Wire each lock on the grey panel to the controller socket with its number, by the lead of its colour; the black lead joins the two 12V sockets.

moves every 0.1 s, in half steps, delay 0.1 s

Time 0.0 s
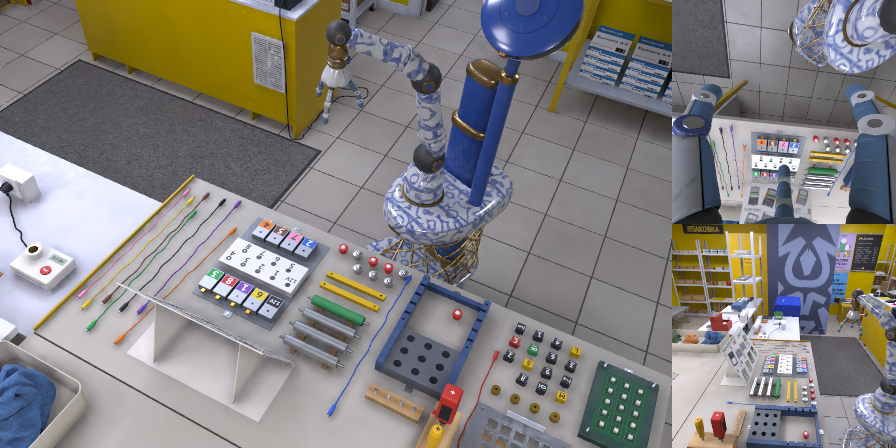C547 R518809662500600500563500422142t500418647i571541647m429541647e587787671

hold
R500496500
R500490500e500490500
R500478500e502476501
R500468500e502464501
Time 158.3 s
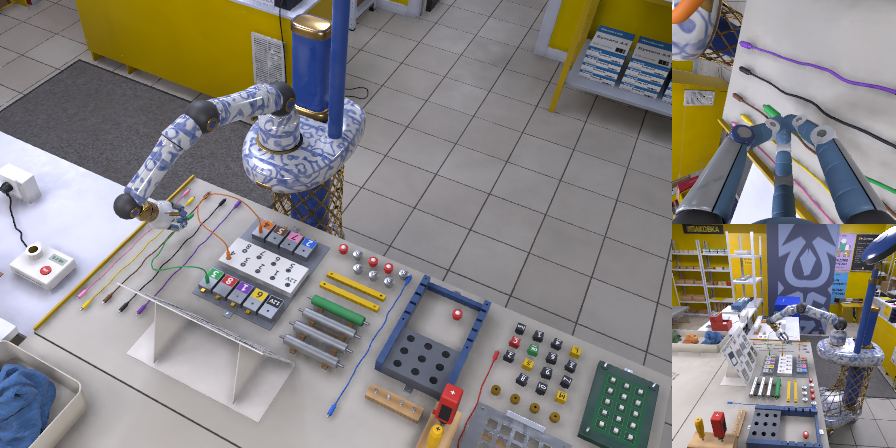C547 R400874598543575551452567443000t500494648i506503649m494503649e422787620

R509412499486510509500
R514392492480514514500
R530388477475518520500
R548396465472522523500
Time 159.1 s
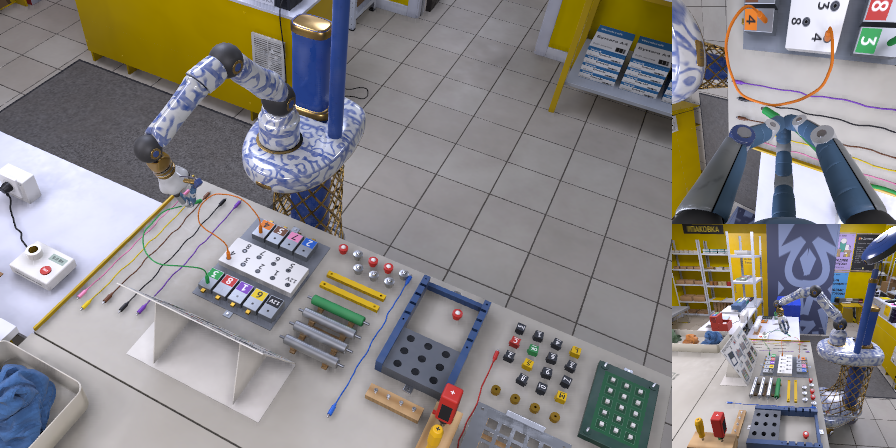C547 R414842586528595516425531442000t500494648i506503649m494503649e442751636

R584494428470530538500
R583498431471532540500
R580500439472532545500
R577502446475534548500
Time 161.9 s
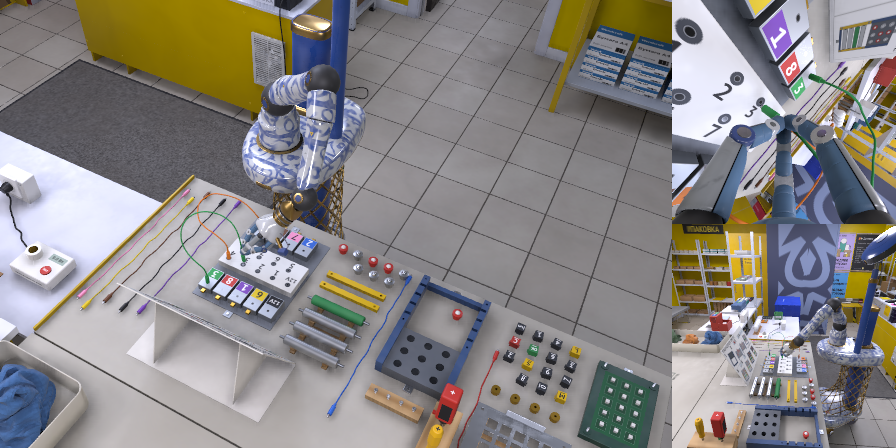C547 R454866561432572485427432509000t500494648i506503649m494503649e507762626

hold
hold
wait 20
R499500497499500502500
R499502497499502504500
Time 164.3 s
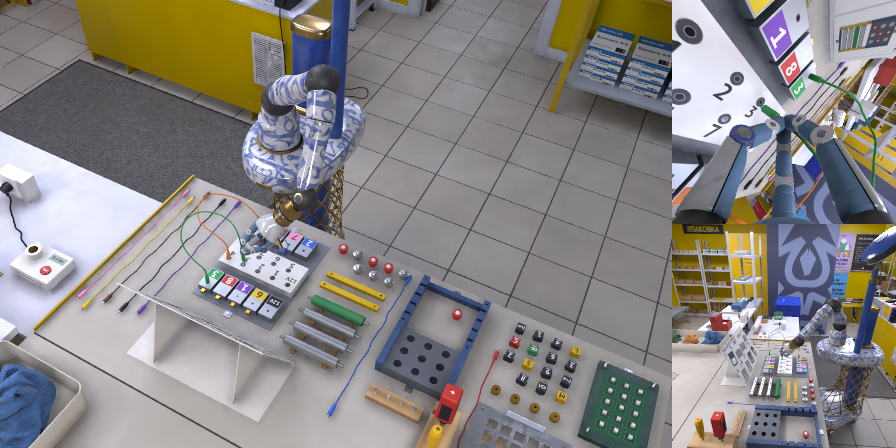C547 R454866561432571485427432509000t500494648i506503649m494503649e507762626

R500502496499502504500
R499502497499500504500
hold
hold
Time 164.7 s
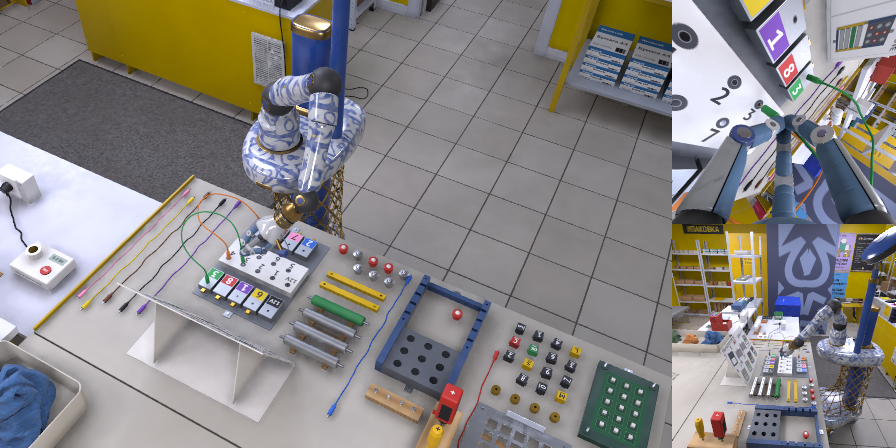C547 R454867561430570484429431510000t500494648i506503649m494503649e508764625

hold
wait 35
R501500498
R501502498
hold
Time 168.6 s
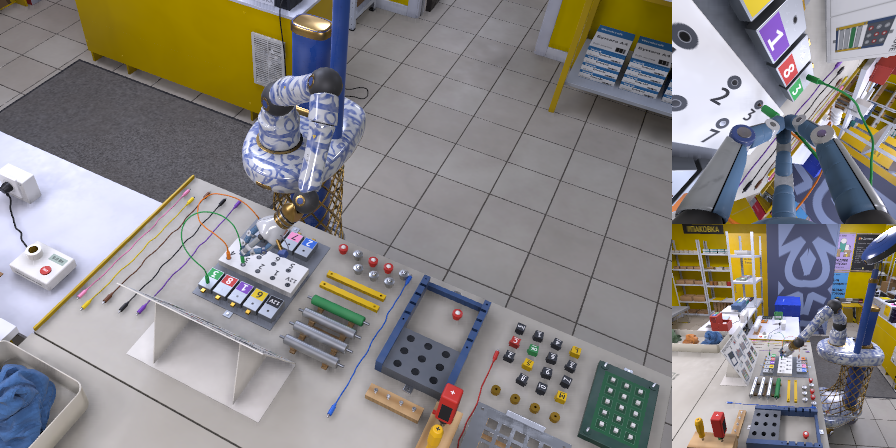C547 R454867560430569484429430510000t500494648i506503649m494503649e509764625

R499504502
hold
hold
R500502500
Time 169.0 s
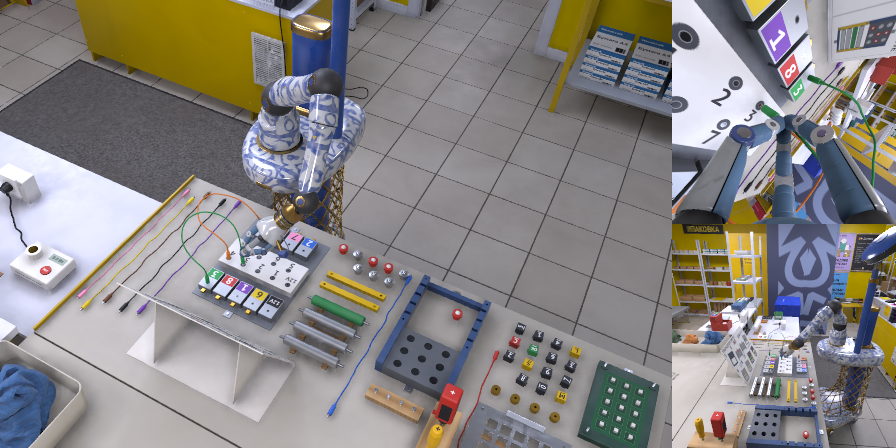C547 R454868561430569484429430510000t500494648i506503649m494503649e509765625

hold
hold
R498502499
hold
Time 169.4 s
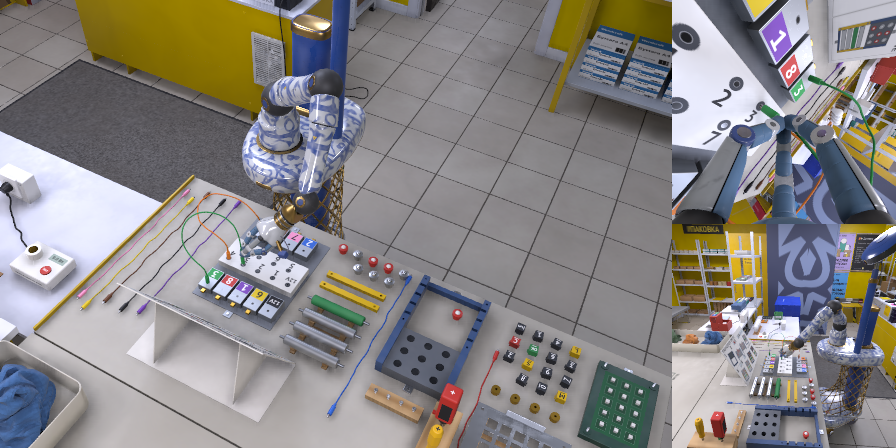C547 R454868560430569484429430510000t500494648i506503649m494503649e509765624

hold
R500502500
hold
R500502500
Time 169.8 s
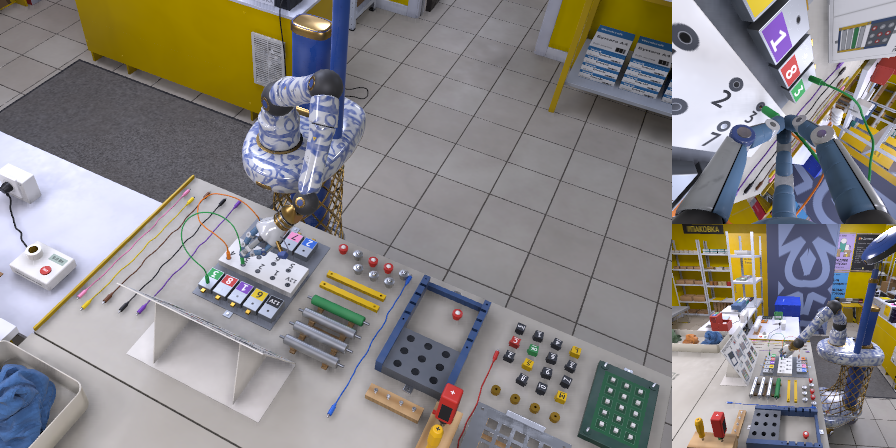C547 R454869560430569484429430510000t500494648i506503649m494503649e509765624

R499504502
hold
R500500500
hold
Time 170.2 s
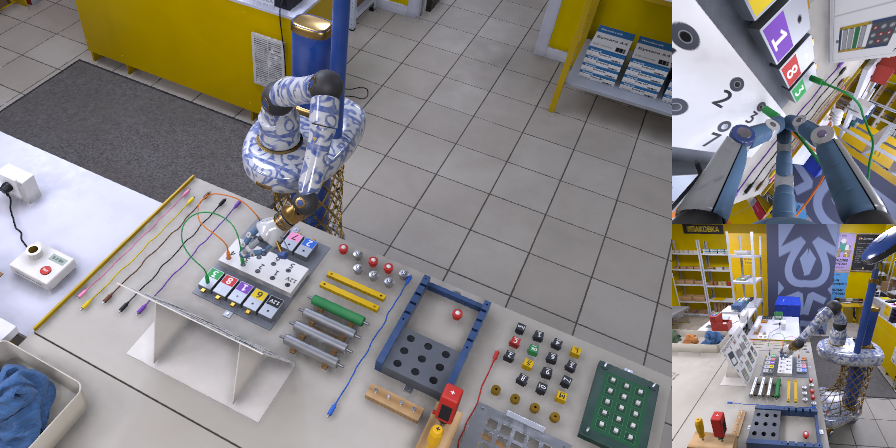C547 R454869561430569484429430510000t500494648i506504649m494504649e509765624

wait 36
R500500500
hold
R499504502
R499506502
R499508502
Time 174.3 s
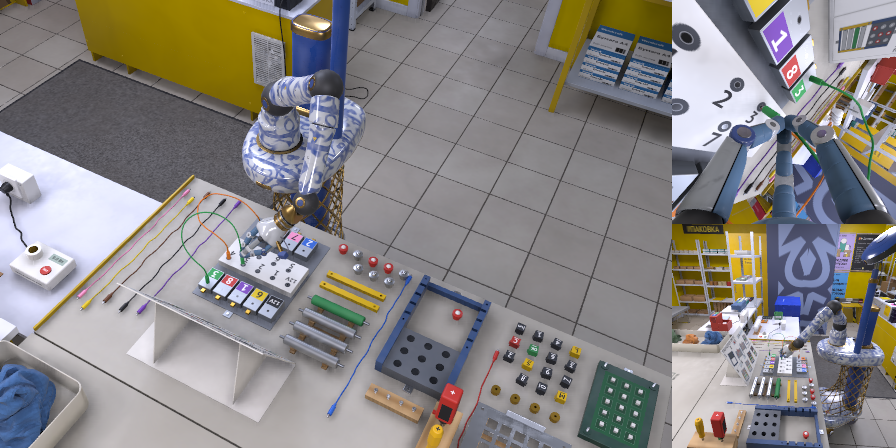C547 R454869561430569484429430510000t500494648i506504649m494504649e509765624

R501512503
R501514503
hold
Rt500510495i486490491m515490490
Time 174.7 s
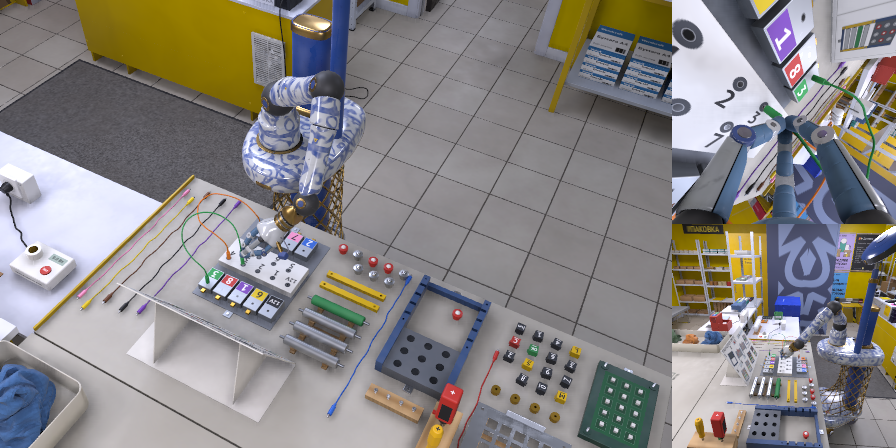C547 R454870561429569484429430510000t500495647i506505649m495505649e510766624

Rt500507496i489492493m512491492
hold
hold
hold
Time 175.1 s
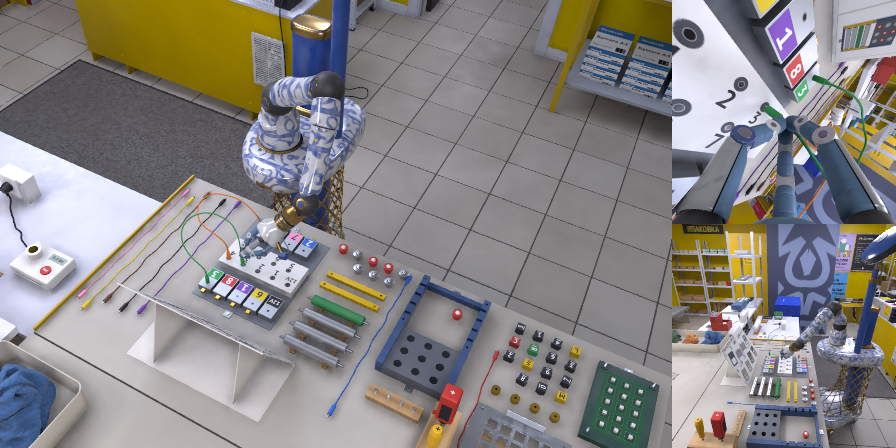C547 R454870561429569484429430510000t500495647i506506649m495505649e510766624

hold
hold
hold
hold
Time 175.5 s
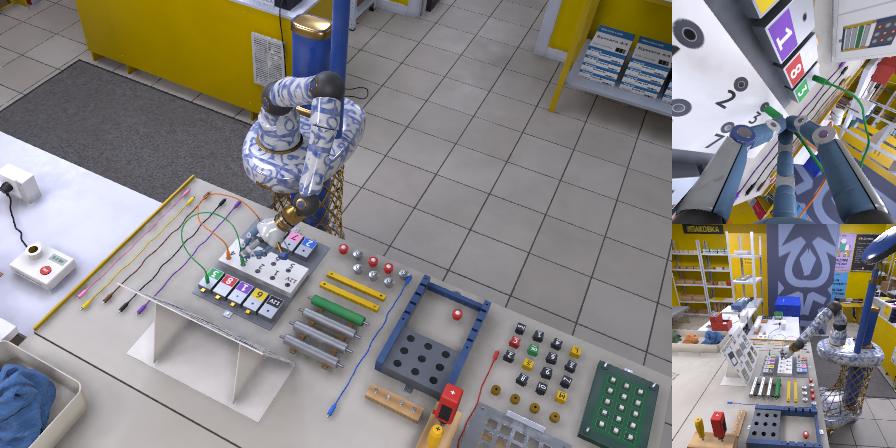C547 R454870561429569484429430510000t500495647i506506649m495505649e510766624

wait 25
R500502500t500506497m511491493
R498498499t500502498i495495495m506494495
R494494498500500494500t500496499i501499497m499499497
R492494499501498487500t500494499i504501498m496501498
R490496498504496478500m496501498
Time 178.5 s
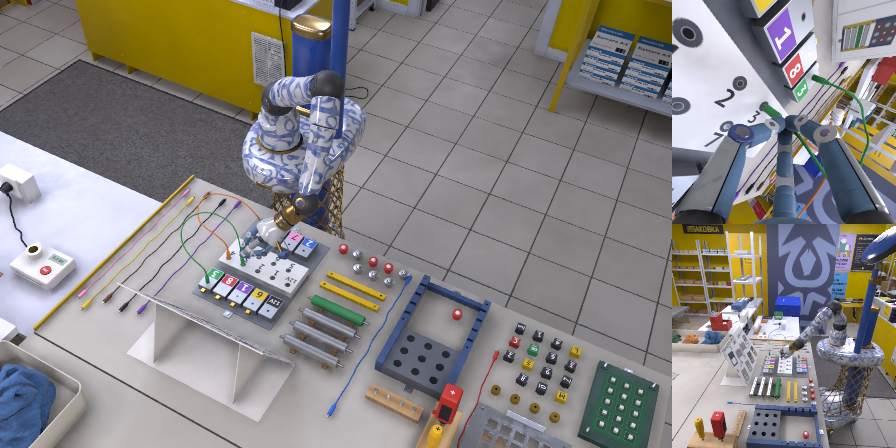C547 R453870561431571484427432510001t500492647i508504647m493504648e507764624

R492496499508496473500
R492498499510496469500
R494500500510496469500
R494502500510496469500
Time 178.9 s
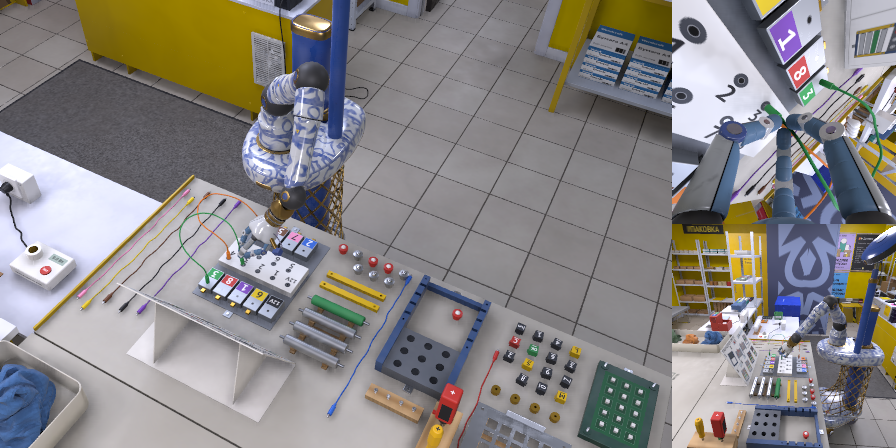C547 R452869561444582486417444505007t500488646i510506647m490505646e497759624

R494504500511496468500
R494504498511496468500
R494504498510498469500
R492506499510498469500
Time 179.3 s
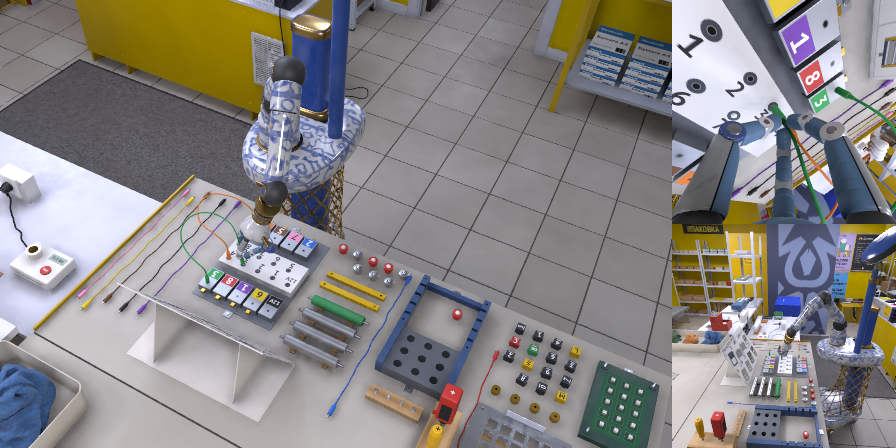C547 R452870561464593491407464499008t500488646i510506647m490506646e481755624

R492508499511498468500
R494510500509500467500
R494510498508500469500
R496506499505500481500
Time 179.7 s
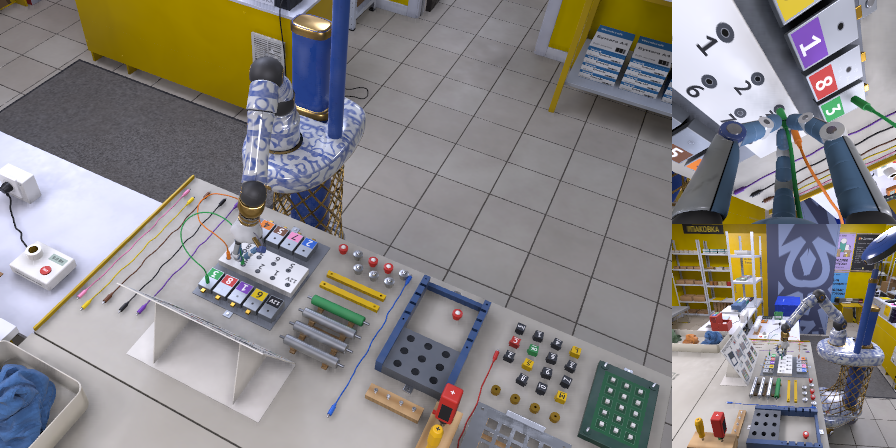C547 R451872561485599498401485496008t500488646i510506647m490506646e467755623

Rm501500500
R501502503501500498500i499500500
hold
Ri499499500
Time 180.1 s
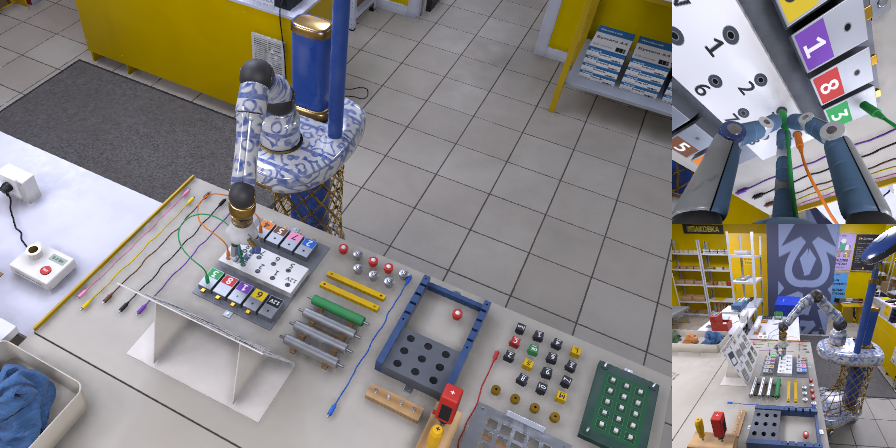C547 R451873561494600500400494496008t500488646i510506647m490506646e462757622

R500500500
Rm501500501
Rt500503500m500501500
R503502497t500505500
R504502495t500503500
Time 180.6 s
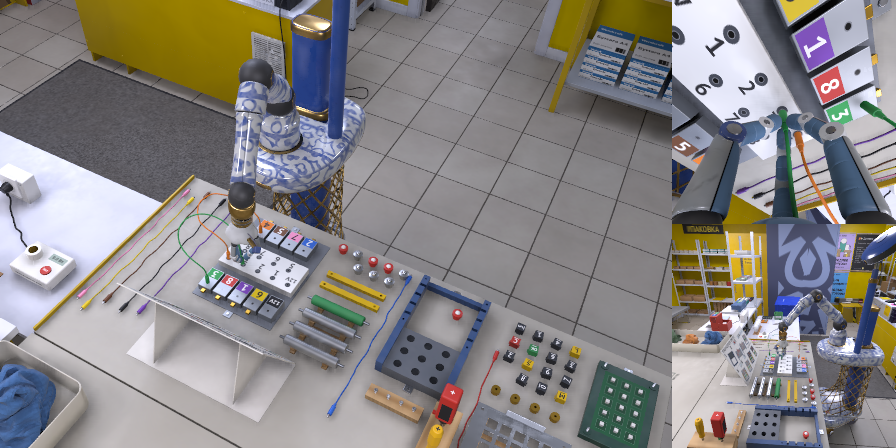C547 R451873561494600500400494496007t500489647i510506647m490506647e462757622

R503504497t500505497i491495496m509494496
R501508498
R500512500
R500514500
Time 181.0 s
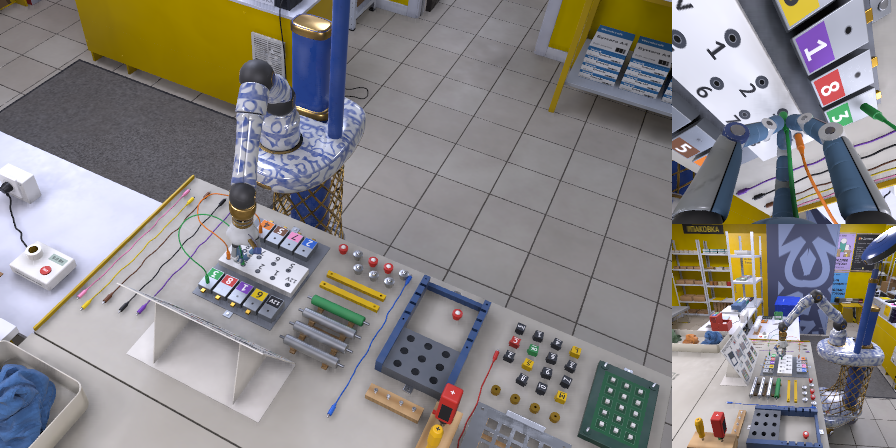C547 R452873560494600500400494496005t500491646i509505647m490505646e462757621

R500516500
R500520500
R502522501
R501524503
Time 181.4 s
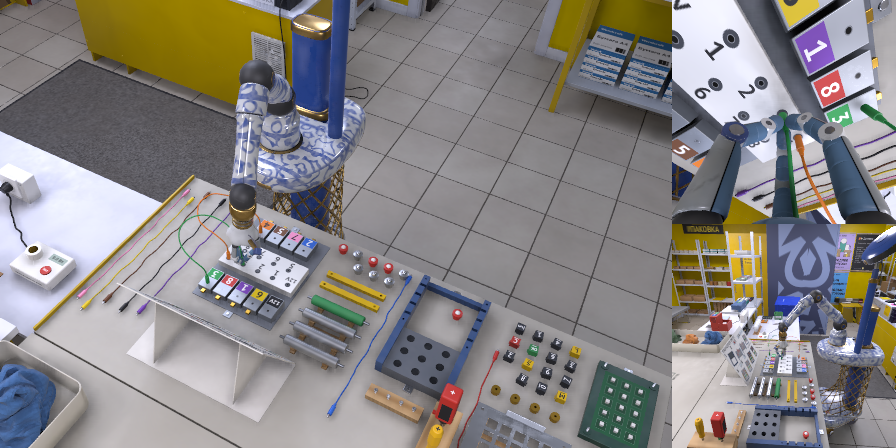C547 R452874560494600499400494496005t500491646i510505647m490505646e462758621

hold
hold
R498514499
R500508500t500504499i493497497m507496497
R500500500t500500499i498499498m503499498
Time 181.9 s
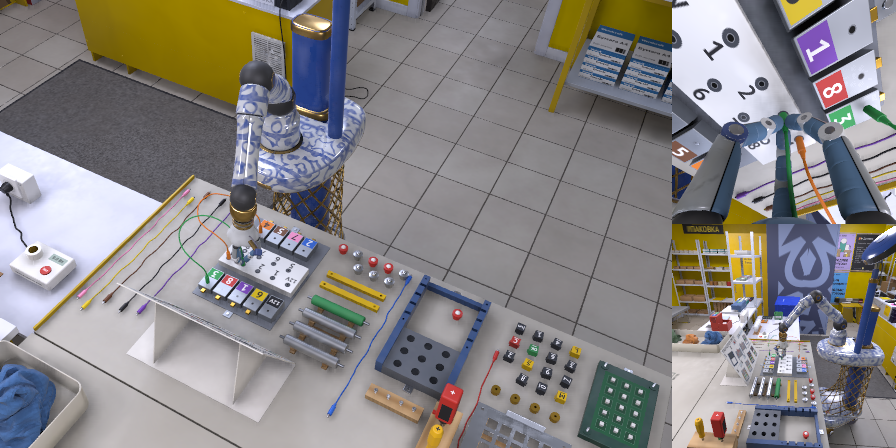C547 R452874560494600499400494496005t500490646i510505647m490505646e462758621

R500498500t500496500i502502500m498502500
R500494500t500495500i503503500m497502500
R504478500t500495501i503503501m497502501
R511458500t500498500i502502500
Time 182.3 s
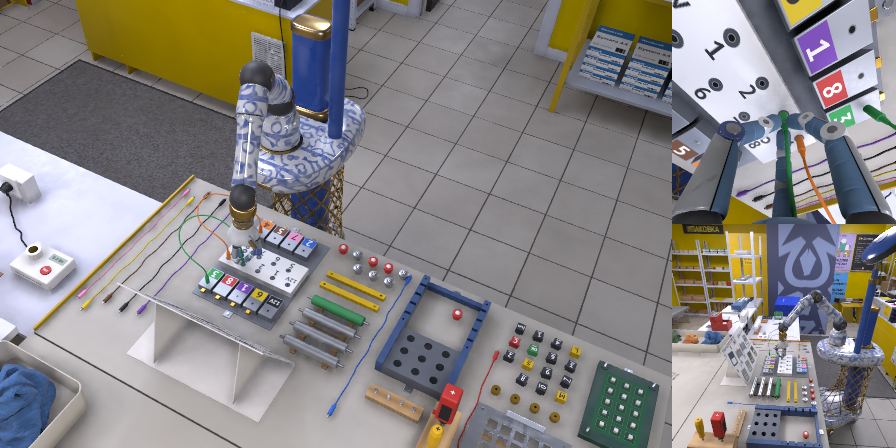C547 R452873560494600500400494496012t500486646i512507646m488507646e462757622

R528440500i501500500m499501500
R542428502500498500500
R539422505501488496500
R525422508502476490500
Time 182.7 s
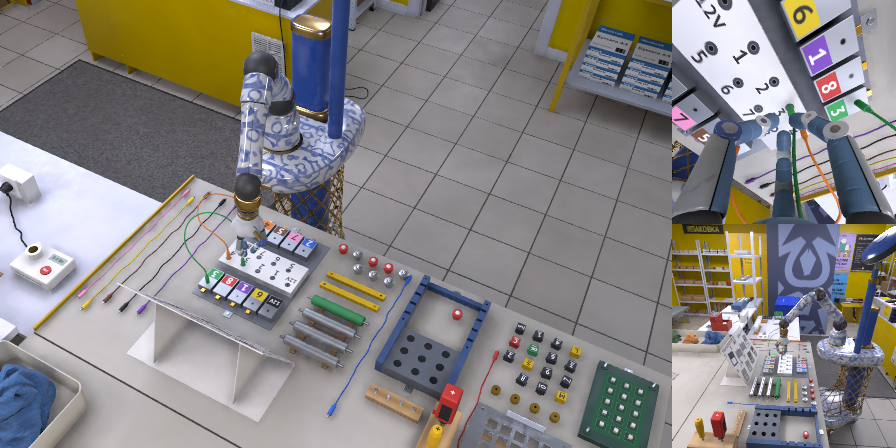C547 R458860560494600500400494494014t500485646i513508647m487508647e466750629

R514432514504462484500
R512444520505450481500
R508456523508442480500
R506462528510440480500
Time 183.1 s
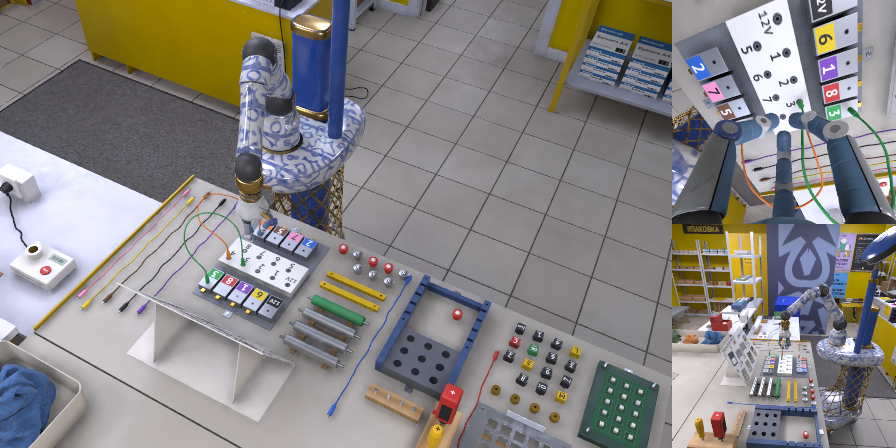C547 R462847564505600502406505465014t500485646i513507647m487508646e461746635

R503466531512442481500
R500468534514442482500
R496470533515448484500
R494474532515452489500
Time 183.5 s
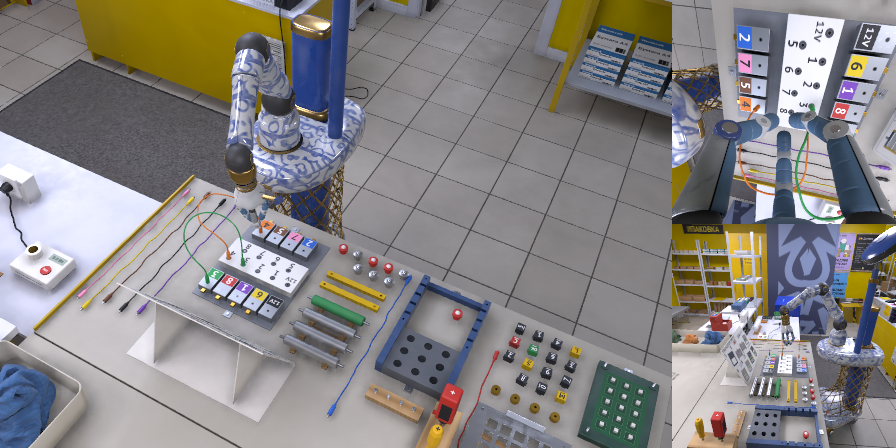C547 R463840570514598512427518435015t500485646i513507647m487508646e458746637

R494480526512462492500
R495486519509474495500
R496492511506486496500
hold
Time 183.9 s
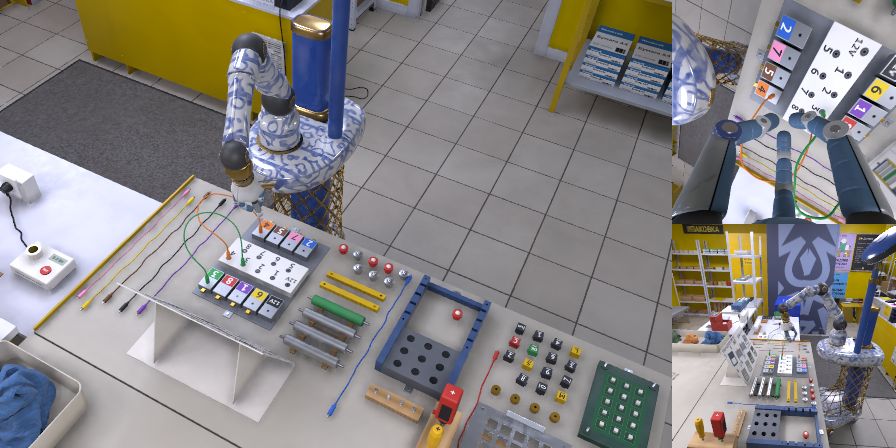C547 R461835576515596524450529418015t500485646i513507647m487508646e456746637

hold
hold
B500501500
B500503500
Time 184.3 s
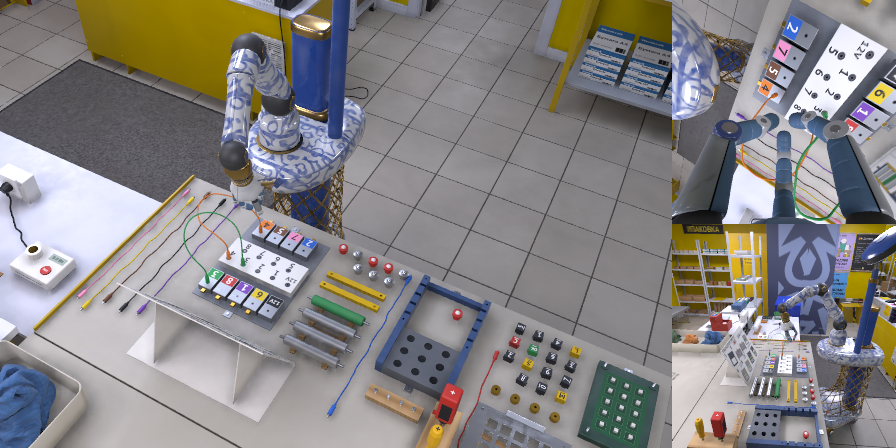C547 R461835576516595525451530418015t500485646i513507647m487508646e456746636

B500507500
B500511500
B500515500
B500519500
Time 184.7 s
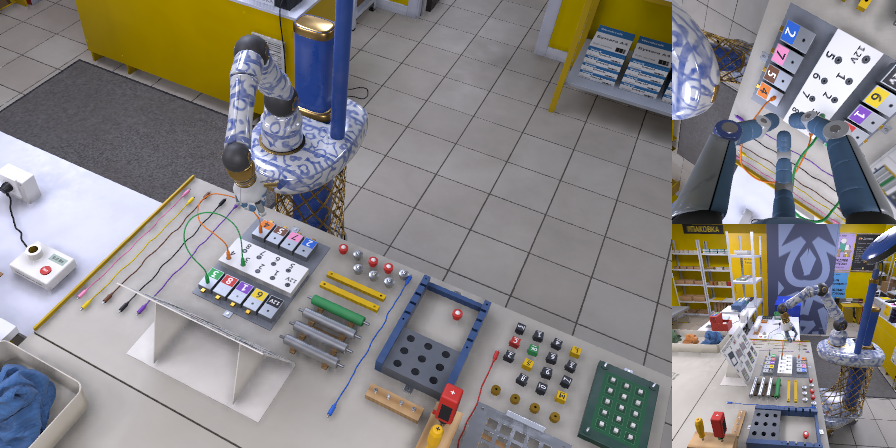C547 R465835574516595525451530418015t500485646i513507647m487508646e460746634

B501522499
B501526499
B501529500
B500533500
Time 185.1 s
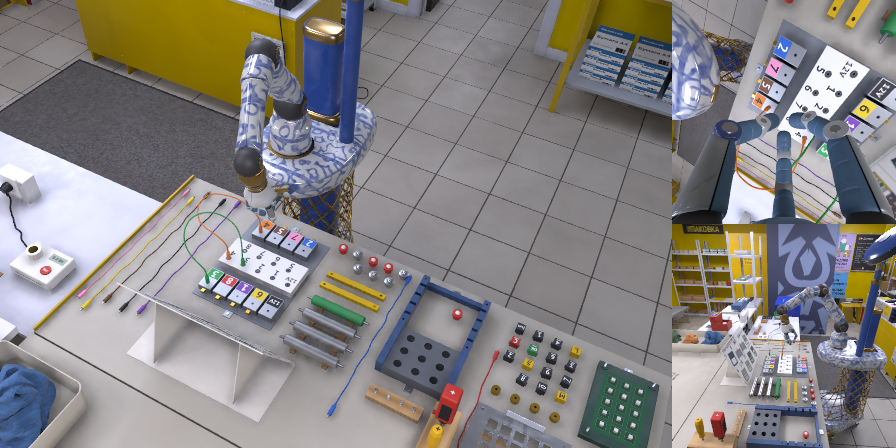C547 R474835569516595525451530418015t500485646i513507647m487508646e469746629

B500536500
B500539499
B501541499
B501544499
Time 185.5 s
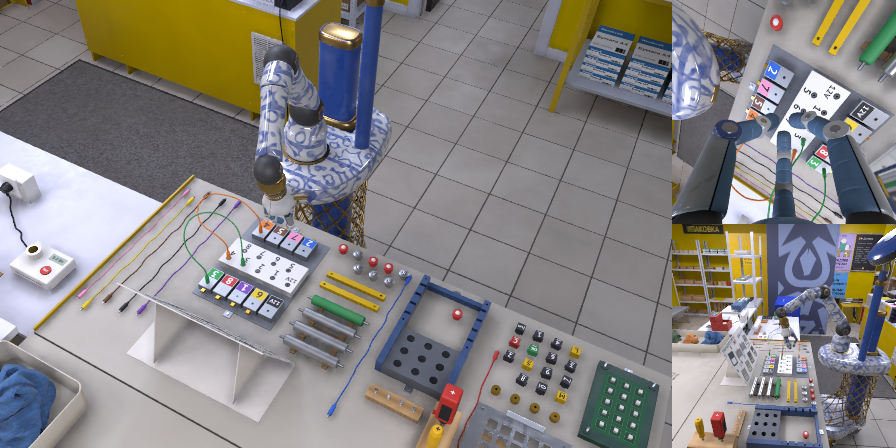C547 R488835561516595525451530418015t500485646i513507647m487508646e482746621

B501547500
B501550500
B501551500
B501552499
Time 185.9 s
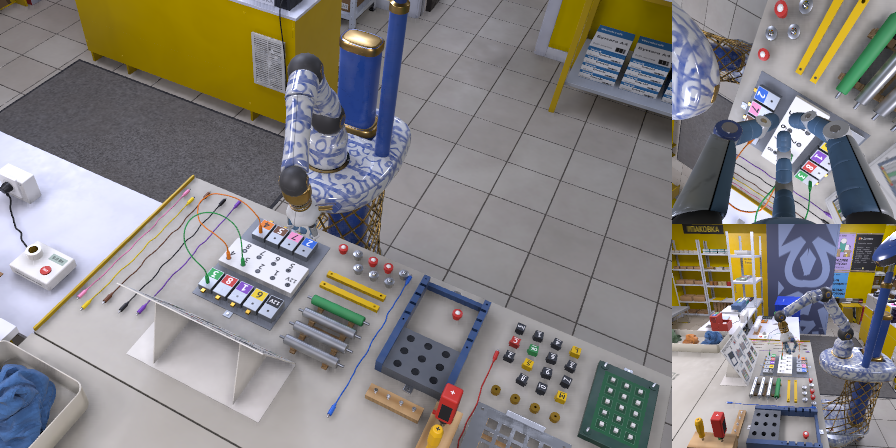C547 R505835551516595525451530418015t500485646i513507647m487508646e500746611

B501554499
B501556499
B501557499
B501558499
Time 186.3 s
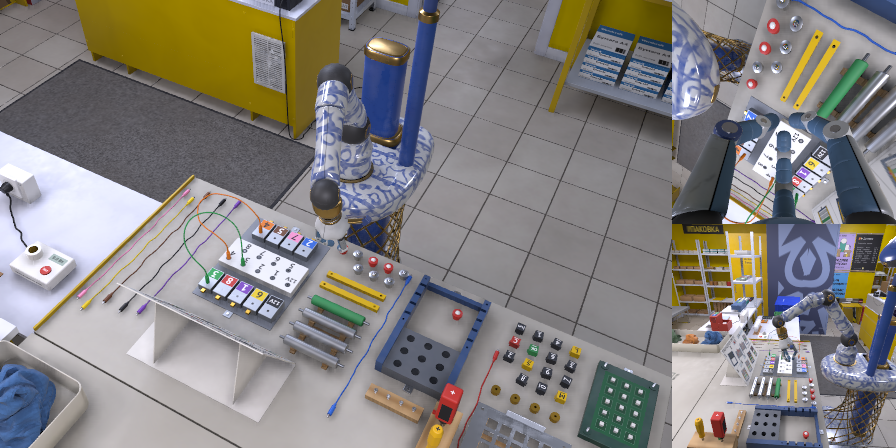C547 R525835540516595525450530418015t500485646i513507647m487508646e520746600

B501559499
B500558500
B501558500
B501558499
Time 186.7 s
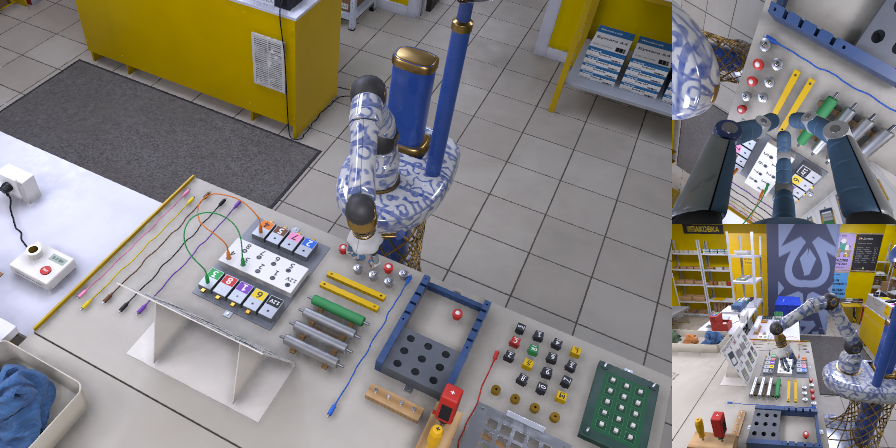C547 R543835529516595525450530419015t500485646i513507647m487508646e536746591

B501558499
B501557499
B501556500
B501554499
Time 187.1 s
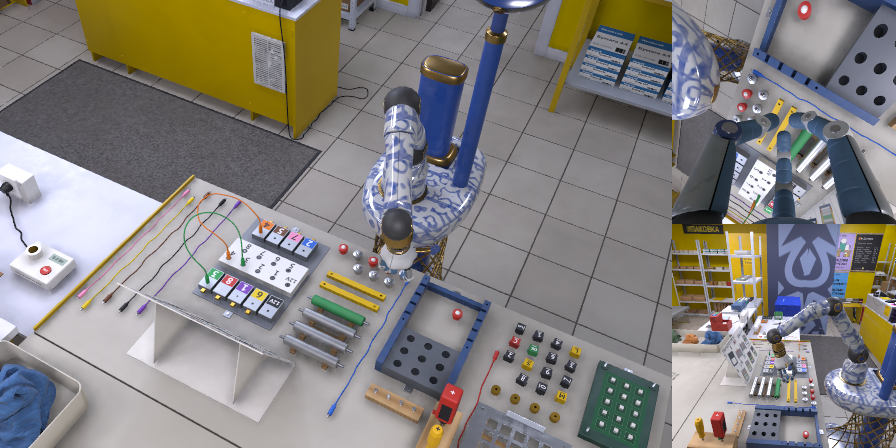C547 R566835516516595525450530419015t500485646i513507647m487508646e561746576

B501552499
B501551499
B500549500
B500547500
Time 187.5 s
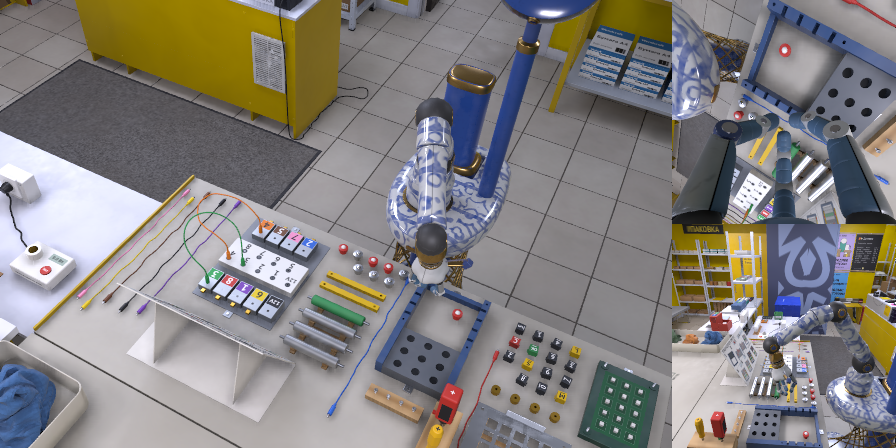C547 R582835506516595525450530419015t500485646i513507647m487508646e575746568

B501545500
B501542499
B501539499
B500536499
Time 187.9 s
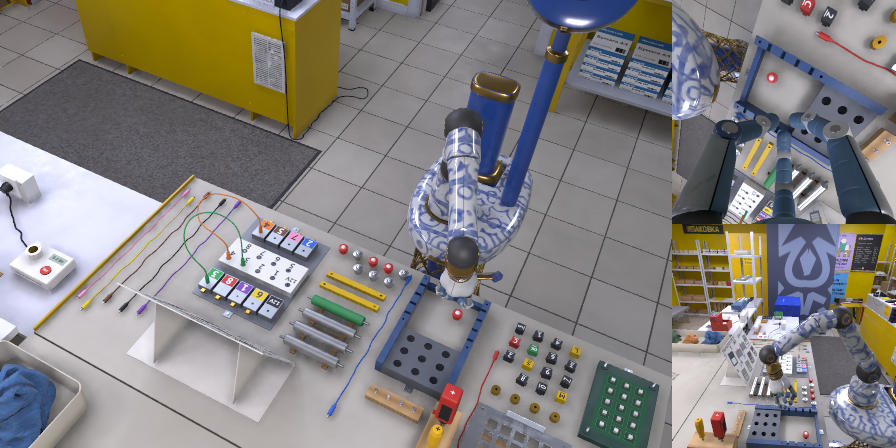C547 R598835497516595525450530419015t500485646i513507647m487508646e591746558

B500533500
B500530500
B501527500
B501522500
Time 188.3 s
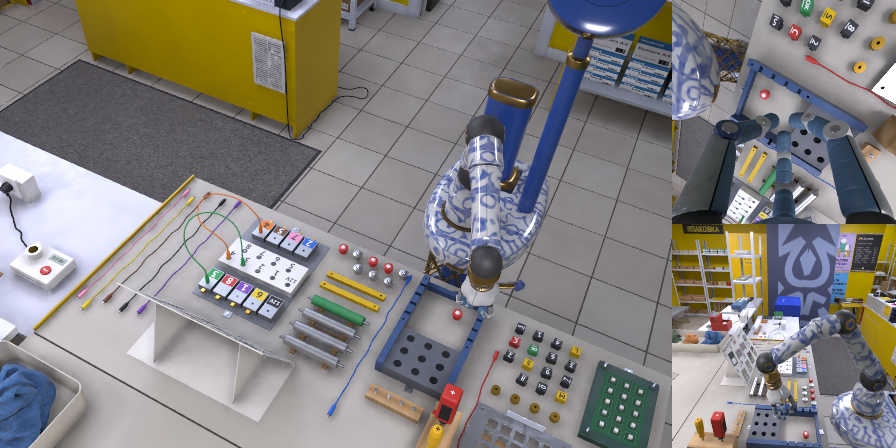C547 R610835490516595525450530419015t500485646i513507647m487508646e604746551

B501519500
B500515499
R500500500 B500512499
B500508500
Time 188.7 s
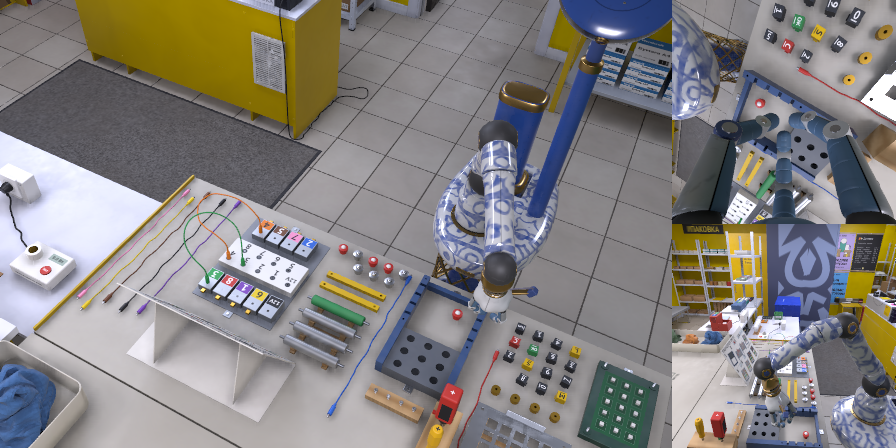C547 R616835486516595525450530419015t500485646i513507647m487508646e612746547

hold
hold
hold
R506524491508500497500
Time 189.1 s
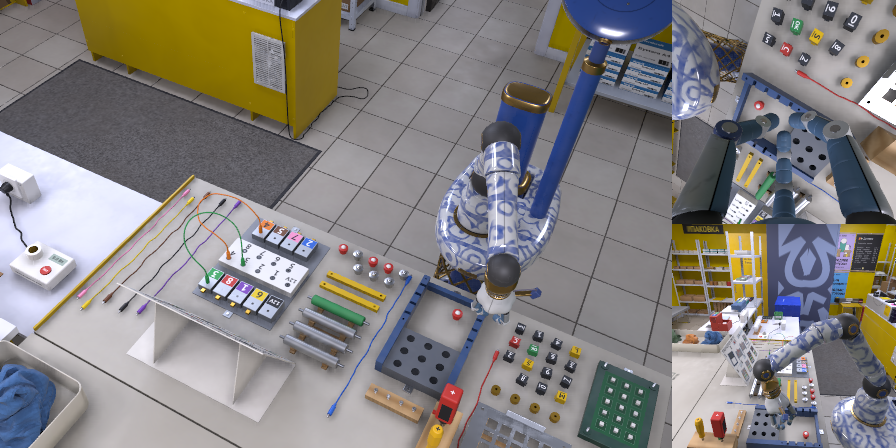C547 R617835486516595525450530419015t500485646i513507647m487508646e612746546

R512552481516498491500
R515580472525496486500
R519596467529496481500
R521612463531498480500
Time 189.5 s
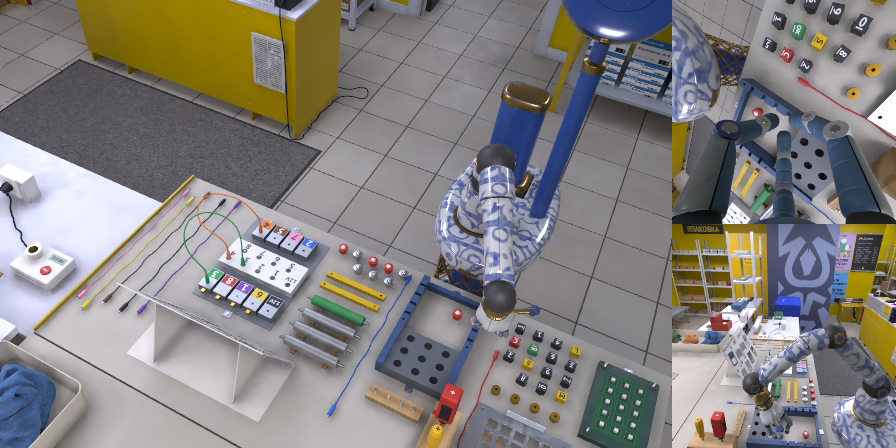C547 R620850481524588541455547424015t500485646i513507647m487508646e608761530

R521620463531498480500
R518618475526496484500
R517608489517498489500
R512586503509500495500
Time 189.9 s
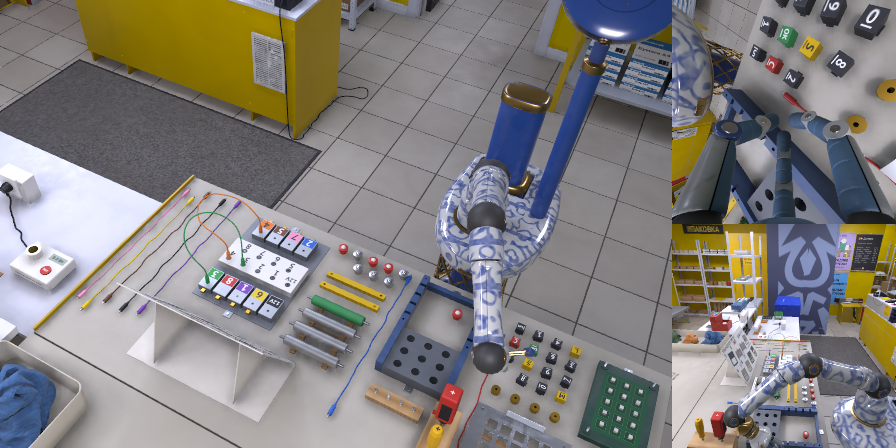C547 R624871476532576556462565434015t500485646i513507647m487508646e606784516

R510562508
R506532507500500500500
hold
hold
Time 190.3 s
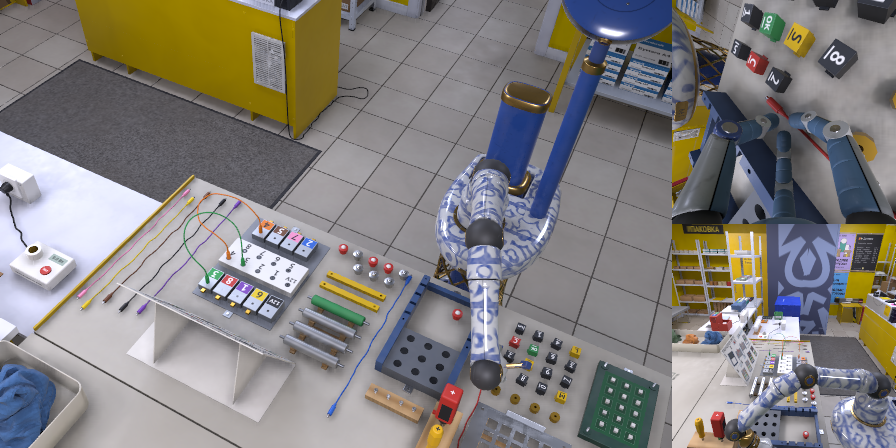C547 R626882477533574559463567436015t500485646i513507647m487508646e607795512

hold
hold
R499500502
R500502504500498500500
R503504508
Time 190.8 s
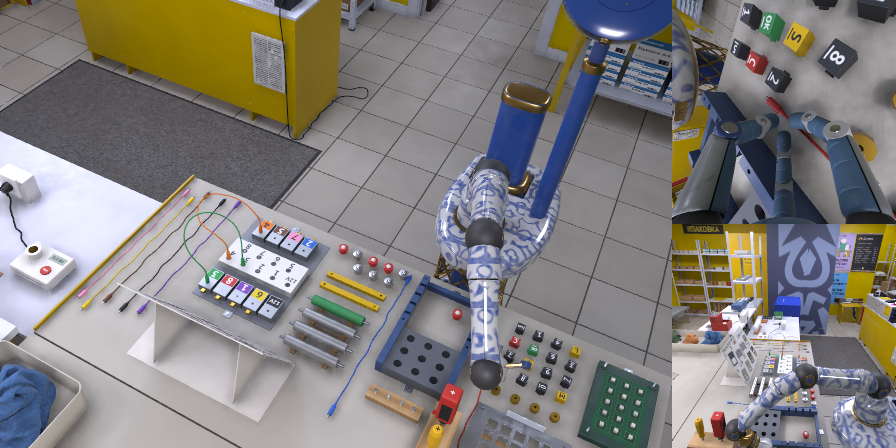C547 R626882478533574558463567435015t500485646i513507647m487508646e607795512

R505504510500496500500
R505504510
R505506509
R506508507
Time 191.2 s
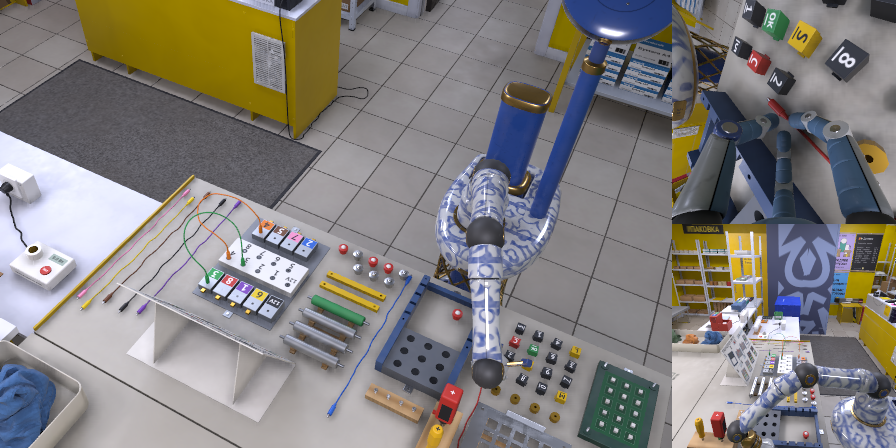C547 R627883480532574559465567435015t500485646i513507647m487508646e607794512

R502506505
R501506503
R500506500
R500506500
